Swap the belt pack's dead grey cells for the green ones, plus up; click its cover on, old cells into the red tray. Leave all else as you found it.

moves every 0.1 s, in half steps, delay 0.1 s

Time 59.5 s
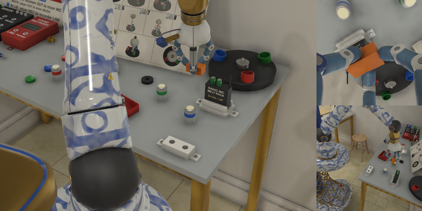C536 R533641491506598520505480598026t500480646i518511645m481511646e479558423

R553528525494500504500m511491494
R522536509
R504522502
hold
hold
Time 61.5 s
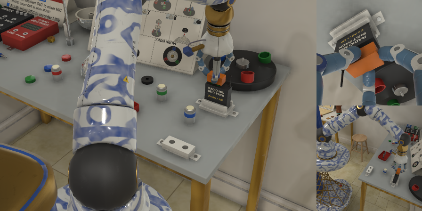C536 R543654495503599516503484599026t500479646i518511646m481510646e487567430

R501510498
R500508500
R500500500
hold
R500500500i491493495
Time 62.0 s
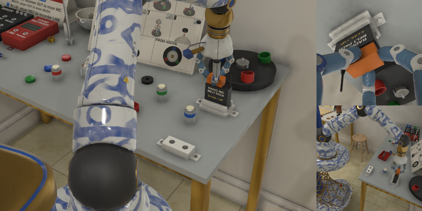C536 R543656495503599516503484599026t500479646i518511646m481510646e487567430

hold
hold
hold
R500504500t500514494i488491494m514489493
R500506500t500522488i478486486m524484484
R500510500t500526485i473483482m529482480
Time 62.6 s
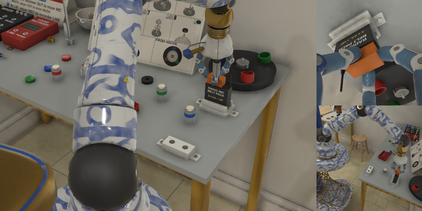C536 R543656495503599516503484599026t500480646i518510645m481510646e487568430

R500512500m529481480
R500514500m528481480
R500518500
R500520500
R502520501
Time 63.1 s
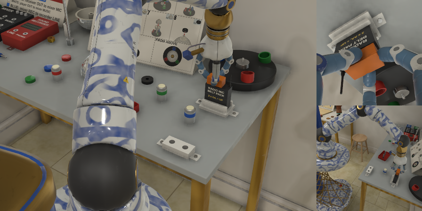C536 R542657495503599517503483599024t500481645i517510645m482511645e487568430

R502520501t500523487i473483481m529483480
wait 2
R502510501t500512494i485491492m516490492
R502504501t500499500i500500501m500499500
R502502501t500499500i501500500m499500500
Rt500499500i501501500m499500500
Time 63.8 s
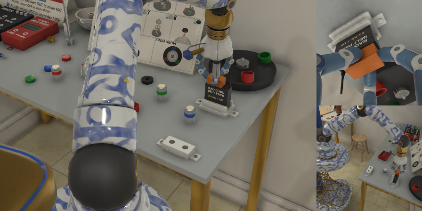C536 R543656495503599516503484599028t500479645i518511645m481512645e487568430

Rt500499500i501501500m499500500
Rt500499500m499500500
Rm499500500
R500498500
R500482500
R500460500
R496434494503500499500
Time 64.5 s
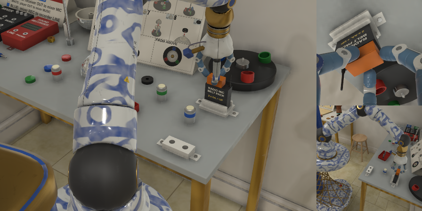C536 R543653495503599516503484599030t500477645i520512645m480513645e487566429

R493414487507500495500t500499500
R484410469513500488500t500497501i502500501m498500501e459434441
R476416454519500485500t500497501i503501501m498501501e447422419
R477436457518500487500t500497501m498501501
R487460469510500489500m498501500
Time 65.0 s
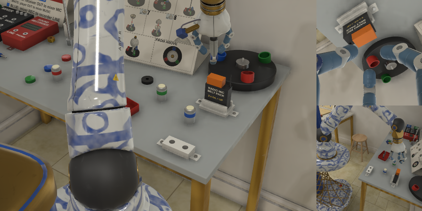C536 R539631487512595530501470595035t500474646i522513646m478513646e478549411

R494482486505502494500i502500500
Rm499500500
R500498500
hold
hold
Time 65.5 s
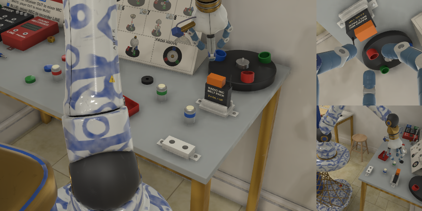C536 R538628485515593532501467594038t500474646i524513646m477513646e476546407

hold
hold
hold
hold
hold
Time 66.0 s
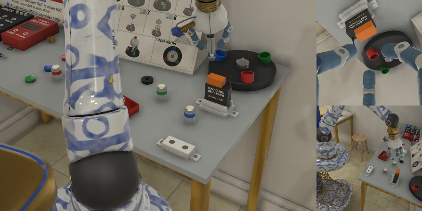C536 R538628485515593532501467595038t500474646i524513646m477513646e476546407

hold
hold
hold
hold
hold
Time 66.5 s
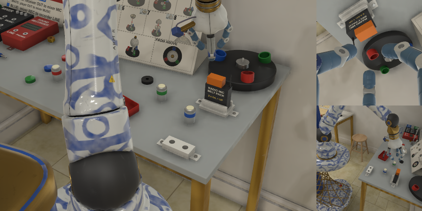C536 R538628485515594532501467595038t500474646i524513646m477513646e476546407

done
